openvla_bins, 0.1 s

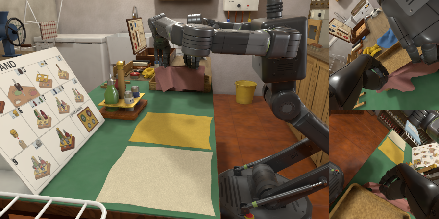R 146 -204 1238, 0 93 36, -15 35 -92, 0, tips 17 43 123, 22 57 125, 4 56 124, -12 53 122, -27 54 109. L 5 -212 1260, 0 93 36, -15 35 -92, 0, tips 15 -45 122, 20 -57 125, 4 -55 124, -12 -52 122, -28 -55 109. Base. Camera 385, 0 -93 -36

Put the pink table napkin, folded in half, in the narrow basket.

128 128 133 128 128 128 1 128 128 128 128 128 128 128 128 128 128 128 128 128 128 128 129 128 134 128 128 128 0 128 128 128 128 128 128 128 128 128 128 128 128 128 128 128 128 128 128
